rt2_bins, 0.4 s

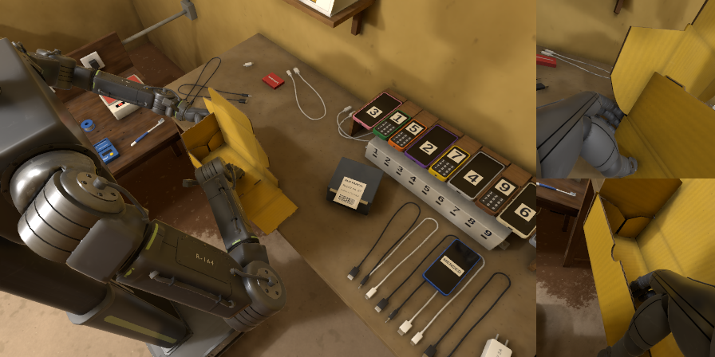R 333 -45 871, -11 -8 -99, 72 68 -14, 81, tips 13 -7 103, 17 89 104, 3 87 105, -11 90 102, -23 88 86. L 414 127 904, -16 -89 -42, -98 17 1, 41, tips 2 -13 103, 18 -68 105, 3 -67 105, -11 -66 103, -23 -63 92. Base. Camera 167 -533 1668, 29 46 -84, 77 -64 -9

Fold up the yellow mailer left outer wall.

0 128 128 128 128 128 128 0 128 128 128 128 128 128 128 128 128 128 128 128 128 128 128 128 128 128 129 128 128 170 128 134 130 128 125 129 128 127 128 128 128 128 128 128 128 128 128 128
